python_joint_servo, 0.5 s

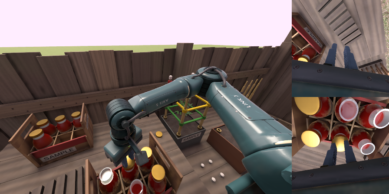R joints 101 23 -96 123 -82 83 -114, 312 -32 199, 0 0 -100, -55 83 0, 20. L joints 114 73 -97 116 -77 101 -86, 378 333 280, 0 0 -100, -78 63 0, 20. Torso joints 411. Base. Camera 114 -30 564, 82 -29 -50, -33 -94 0
right.servo_j([1.771, 0.394, -1.683, 2.140, -1.434, 1.440, -1.998])
right.gripper.move(0.020)
left.servo_j([1.983, 1.277, -1.698, 2.017, -1.345, 1.762, -1.495])
left.gripper.move(0.020)
torso.move(0.411)
base.move(0.000, 0.000, 0.000)

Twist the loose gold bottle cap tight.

right.servo_j([1.788, 0.382, -1.742, 2.141, -1.451, 1.391, -1.311])
left.servo_j([1.979, 1.275, -1.700, 2.015, -1.348, 1.758, -1.496])
torso.move(0.412)
